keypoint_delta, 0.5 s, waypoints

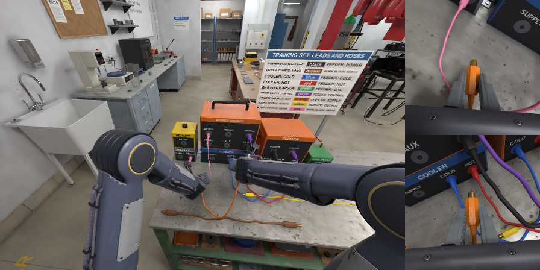R 177 516 452, 18 72 67, 91 14 -40, 17. L -20 632 480, 6 71 70, 94 -28 20, 17. Base. Camera 691, 0 59 81, 100 0 0

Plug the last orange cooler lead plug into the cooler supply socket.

R474519589460497497432494522 L542517581543492486575485505 B500500500
